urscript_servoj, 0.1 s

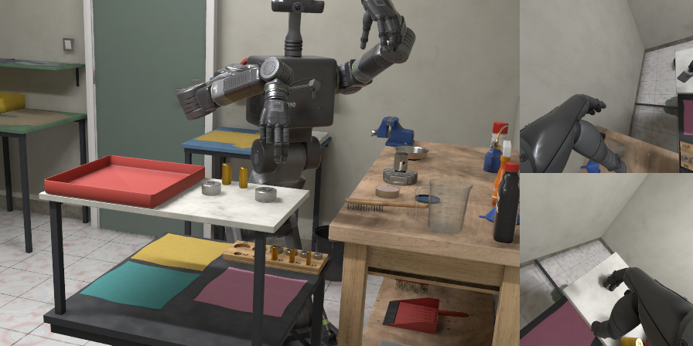R joints 80 46 -60 83 -131 90 -128, 598 -340 412, 0 0 -100, 91 -42 0, 66, tips 15 7 124, 24 87 126, 6 88 126, -10 40 66, -22 39 60. L joints 114 2 -56 62 61 -112 51, 505 -10 680, 0 0 -100, -100 0 0, 96, tips 15 12 123, 21 -106 124, 4 -106 125, -13 -107 122, -28 -104 102. Torso joints 392. Base. Camera 2014 -1050 767, -88 41 -25, 41 91 3
servoj([1.3973, 0.8052, -1.0512, 1.4528, -2.2822, 1.5668, -2.2308]) # right
rq_move(81) # right
set_thumb([0.015, 0.007, 0.124]) # right
set_index([0.024, 0.087, 0.126]) # right
set_middle([0.006, 0.088, 0.126]) # right
set_ring([-0.010, 0.040, 0.066]) # right
set_little([-0.022, 0.039, 0.060]) # right
servoj([1.9896, 0.0268, -0.9752, 1.0817, 1.0607, -1.9550, 0.8838]) # left
rq_move(0) # left
set_thumb([0.015, 0.012, 0.123]) # left
set_index([0.021, -0.106, 0.124]) # left
set_middle([0.004, -0.106, 0.125]) # left
set_ring([-0.013, -0.107, 0.122]) # left
set_little([-0.028, -0.104, 0.102]) # left
set_torso([0.392])
set_base([0.000, 0.000, 0.0000])

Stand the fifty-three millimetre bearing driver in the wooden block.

servoj([1.4233, 0.7675, -1.0595, 1.2666, -2.2843, 1.4734, -2.3554]) # right
rq_move(79) # right
set_thumb([0.015, 0.006, 0.124]) # right
set_index([0.024, 0.086, 0.126]) # right
set_little([-0.021, 0.039, 0.060]) # right
set_base([0.000, 0.000, -0.0002])
